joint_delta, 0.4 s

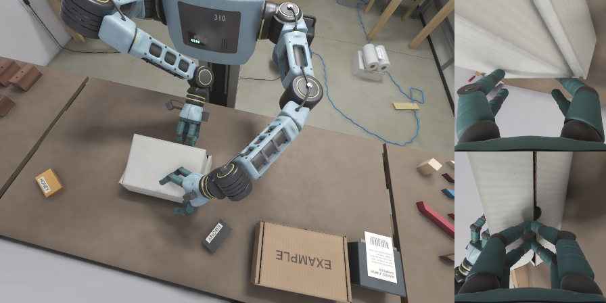R joints 115 4 -122 121 -132 82 131, 466 -1 892, 82 -5 -57, -57 3 -82, 0, tips 19 -4 130, 19 6 130, -19 6 131, -19 -4 129. L joints 82 21 -84 53 -59 62 73, 626 17 897, 8 -71 -70, 64 57 -51, 74, tips 19 43 131, 19 -47 131, -19 -46 131, -19 45 131. Torso joints 609. Base. Camera 758 163 1489, -45 -4 -89, -19 98 6

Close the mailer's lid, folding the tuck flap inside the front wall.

R501498506510505511506500t500518489i500474483m500471481r500524485 L486497497495498490492490t500502500i500503501m500500500r500500500 B500500500
